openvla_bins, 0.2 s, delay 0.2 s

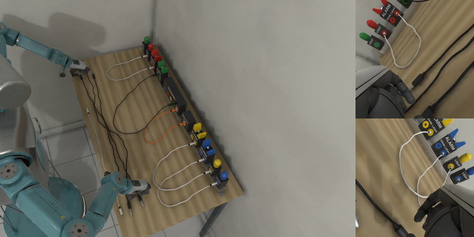R -171 349 1306, -2 74 68, 88 -31 36, 13, tips 18 28 106, 18 67 108, 7 44 74. L -568 -255 1697, -21 43 88, -88 31 -36, 13, tips 17 -27 106, 17 -66 108, 6 -44 74. Base. Camera 1295, 11 -59 -80

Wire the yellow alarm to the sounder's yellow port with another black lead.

127 132 133 128 128 128 14 128 131 128 128 125 128 128 128 128 127 132 133 128 128 128 14 129 125 128 129 131 128 128 128 128 128 128 128
